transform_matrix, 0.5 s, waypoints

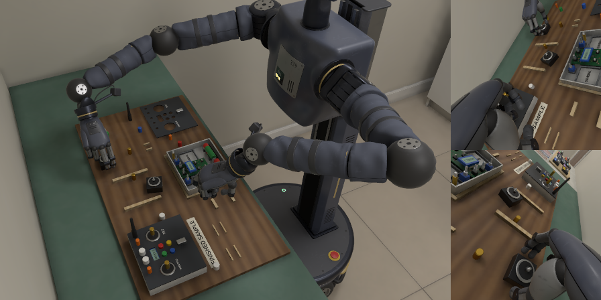R 660 -145 38, -1 0 -100, -2 100 0, 57, tips 15 11 124, 24 83 125, 6 82 125, -10 40 66, -22 39 59. L 455 215 138, 0 0 -100, -81 59 0, 15, tips 17 -25 106, 17 -68 108, 6 -44 74, -10 -40 66, -21 -39 60. Base. Camera 764 894 1018, -32 -64 -69, -90 44 1
right matrix: -1.000 -0.018 -0.007 0.660 -0.018 1.000 0.004 -0.145 0.007 0.004 -1.000 0.038; gripper: 0.057; thumb: 0.015 0.011 0.124; index: 0.024 0.083 0.125; middle: 0.006 0.082 0.125; ring: -0.010 0.040 0.066; little: -0.022 0.039 0.059
left matrix: -0.589 -0.808 0.002 0.455 -0.808 0.589 0.003 0.215 -0.004 0.000 -1.000 0.138; gripper: 0.015; thumb: 0.017 -0.025 0.106; index: 0.017 -0.068 0.108; middle: 0.006 -0.044 0.074; ring: -0.010 -0.040 0.066; little: -0.021 -0.039 0.060
base: 0.000 0.000 0.000

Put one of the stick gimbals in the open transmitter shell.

right matrix: -1.000 -0.017 -0.006 0.660 -0.017 1.000 0.004 -0.144 0.006 0.004 -1.000 0.035; gripper: 0.039; thumb: 0.015 0.020 0.124; index: 0.024 0.073 0.125; middle: 0.006 0.073 0.125
left index: 0.017 -0.067 0.108
